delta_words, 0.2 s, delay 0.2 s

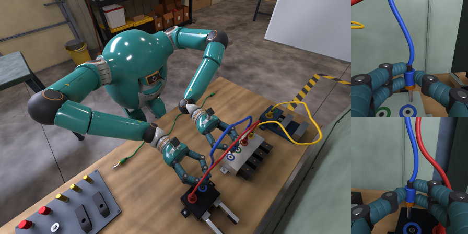R 55 471 176, 74 7 -67, -67 -8 -74, 8, tips 0 -12 144, 12 13 146, -12 13 146. L 160 468 277, 61 7 -79, -80 7 -60, 7, tips 0 13 145, 12 -11 146, -12 -12 147. Base. Camera 586, -5 75 66, 100 6 0

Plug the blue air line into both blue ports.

R left 3 down 2 tipleft 1 close 8t500521489i500485493m500482492 L right 1 down 3 away 1 tipaway 0 close 7t500471483i500522489m500524488 B500500500
